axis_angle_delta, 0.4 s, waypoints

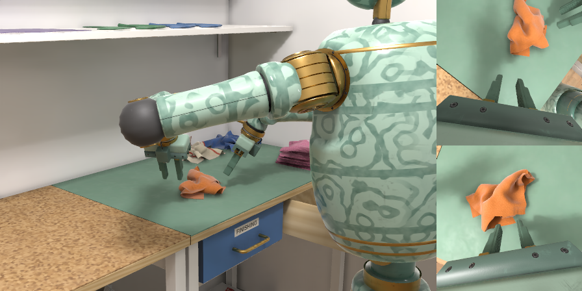R 552 21 863, 39 31 -87, 63 -78 0, 32. L 516 250 900, 26 -33 -91, -79 -62 0, 30. Base. Camera -598 1001 1312, 75 -61 -24, -63 -78 0

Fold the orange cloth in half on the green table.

right position: 0.5 2.4 -3.9; rotation: -0.63 -0.65 0.42 0.5
left position: 0.0 0.0 0.0
base: 0.0 0.0 0.0
